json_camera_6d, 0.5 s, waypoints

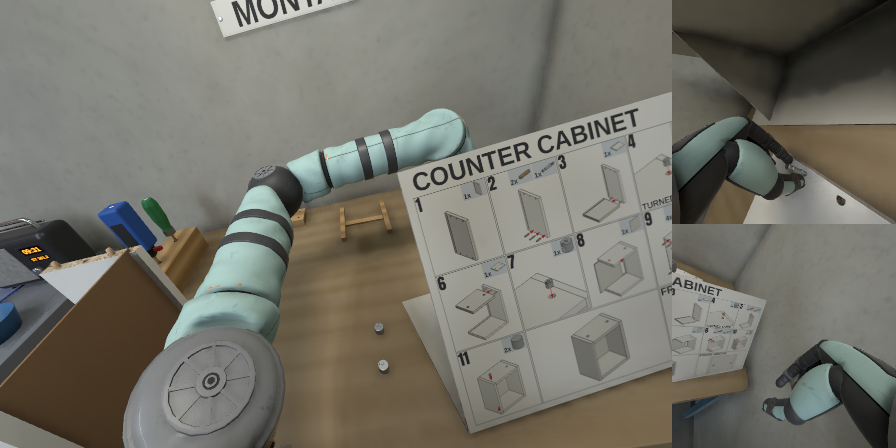R 309 -65 -20, 22 80 55, 70 -53 49, 9, tips 13 24 105, 13 55 106, 5 37 63. L 290 6 490, 22 73 65, -89 -13 44, 8, tips 13 -25 105, 13 -54 106, 5 -37 62. Base. Head 56 26. Camera 387, -22 -80 -55
{"right": {"position": [0.309, -0.065, -0.020], "rotation": [-0.683, -0.275, 0.677, 0.696, -0.527, 0.488], "gripper": 0.009, "thumb": [0.013, 0.024, 0.105], "index": [0.013, 0.055, 0.106], "middle": [0.005, 0.037, 0.063]}, "left": {"position": [0.290, 0.006, 0.490], "rotation": [-0.406, 0.671, -0.620, -0.887, -0.126, 0.445], "gripper": 0.008, "thumb": [0.013, -0.025, 0.105], "index": [0.013, -0.054, 0.106], "middle": [0.005, -0.037, 0.062]}, "base": [0.000, 0.000, 0.000], "head": [0.983, 0.451]}

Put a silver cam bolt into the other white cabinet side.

{"right": {"position": [0.309, -0.065, -0.020], "rotation": [-0.683, -0.275, 0.677, 0.696, -0.527, 0.488], "gripper": 0.009, "thumb": [0.013, 0.024, 0.105], "index": [0.013, 0.054, 0.106], "middle": [0.005, 0.037, 0.063]}, "left": {"position": [0.290, 0.009, 0.493], "rotation": [-0.406, 0.672, -0.620, -0.887, -0.125, 0.445], "gripper": 0.000, "thumb": [0.013, -0.030, 0.104], "index": [0.014, -0.048, 0.105], "middle": [0.005, -0.037, 0.062]}, "base": [0.000, 0.000, 0.000], "head": [0.982, 0.451]}
